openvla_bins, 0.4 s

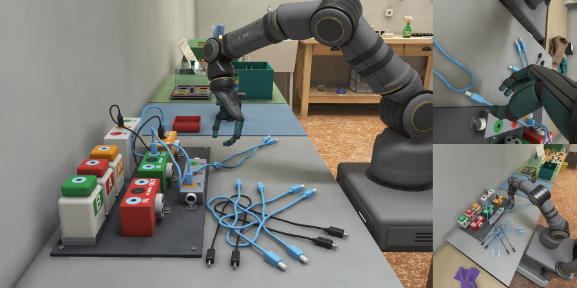R 14 -15 1028, -40 88 24, 73 47 -50, 29, tips 13 18 104, 18 60 105, 3 60 105. Base. Camera 415, 0 -94 -33

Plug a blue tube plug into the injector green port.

126 142 132 149 119 106 93 128 128 128 128 128 128 128 128 128 128 128 128
